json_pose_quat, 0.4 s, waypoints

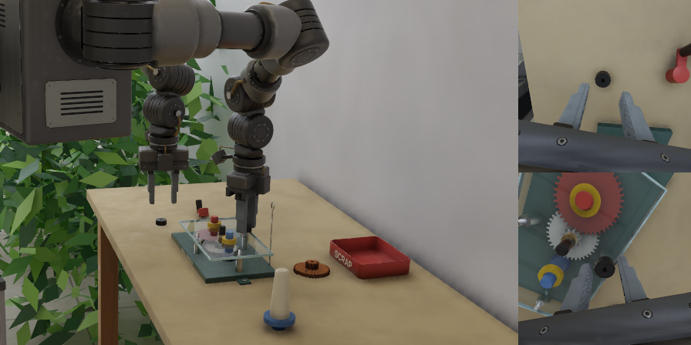R 485 -3 68, 0 0 -100, 87 48 0, 33. L 419 250 65, 0 -1 -100, 94 -35 0, 40. Base. Camera -437 -1348 627, 56 79 -26, 82 -56 5
{"right": {"position": [0.485, -0.003, 0.068], "rotation": [0.002, 0.508, 0.861, 0.001], "gripper": 0.033}, "left": {"position": [0.419, 0.250, 0.065], "rotation": [0.004, 0.823, 0.569, -0.001], "gripper": 0.040}, "base": [0.000, 0.000, 0.000]}

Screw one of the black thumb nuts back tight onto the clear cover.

{"right": {"rotation": [0.002, 0.132, 0.991, 0.002], "gripper": 0.000}, "left": {"position": [0.418, 0.251, 0.064]}}
